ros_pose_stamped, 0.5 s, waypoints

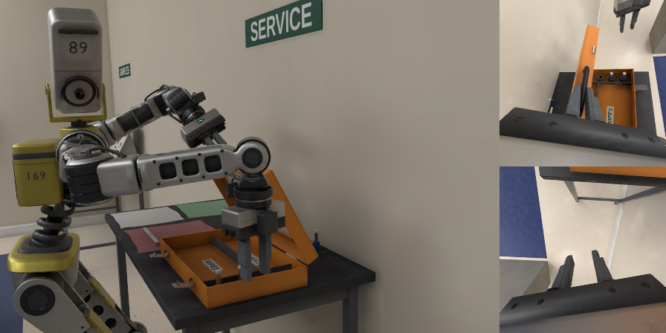R 358 -620 137, 0 0 -100, 91 42 0, 34. L 399 -241 301, 43 -64 -64, -88 -13 -45, 10. Base. Camera 130 -1377 450, 28 95 -16, 96 -29 -3
right_pose: {position: {x: 0.3579, y: -0.6201, z: 0.1365}, orientation: {x: 0.539, y: 0.843, z: 0.000, w: 0.001}}
right_gripper: {position: 0.0341}
left_pose: {position: {x: 0.3991, y: -0.2407, z: 0.3009}, orientation: {x: 0.628, y: -0.654, z: 0.416, w: 0.073}}
left_gripper: {position: 0.0099}
base: {forward: 0.0000, left: 0.0000, turn_left: 0.000}

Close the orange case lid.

right_pose: {position: {x: 0.3581, y: -0.6200, z: 0.1367}, orientation: {x: 0.539, y: 0.843, z: 0.000, w: 0.001}}
left_pose: {position: {x: 0.3754, y: -0.2455, z: 0.2878}, orientation: {x: 0.635, y: -0.650, z: 0.408, w: 0.089}}
left_gripper: {position: 0.0070}
